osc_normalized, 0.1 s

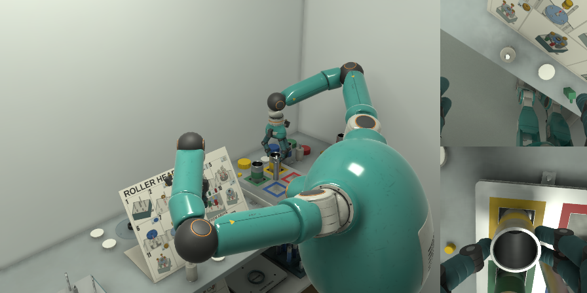R 387 -342 120, 1 -1 -100, -98 21 -1, 41, tips 0 -29 145, 12 29 147, -12 29 146. L 375 268 222, 1 0 -100, 19 -98 0, 126, tips 0 75 145, 12 -74 147, -12 -74 147. Base. Camera -206 1105 979, 45 -77 -46, -87 -49 -4

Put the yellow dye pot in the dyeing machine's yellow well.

[-0.001, 0.000, 0.005, 0.000, 0.000, 0.000, 0.28, 0.000, -0.009, 0.000, 0.000, 0.009, 0.000, 0.000, 0.010, 0.000, 0.000, 0.000, 0.000, 0.000, 0.000, 0.000, -1.00, 0.000, 0.000, 0.000, 0.000, 0.000, 0.000, 0.000, 0.000, 0.000, 0.000, 0.000, 0.000]
